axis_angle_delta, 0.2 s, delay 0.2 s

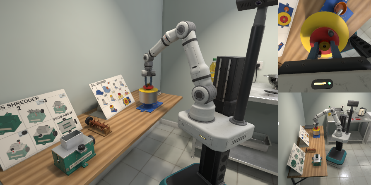R 168 -477 218, 0 -1 -100, -95 33 0, 32. Base. Camera 797 574 542, -43 -85 -31, -89 46 -2

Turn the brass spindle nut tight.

position: 0.0 0.0 0.0; rotation: 0.00 -0.01 -1.00 16.6; gripper: 2.4
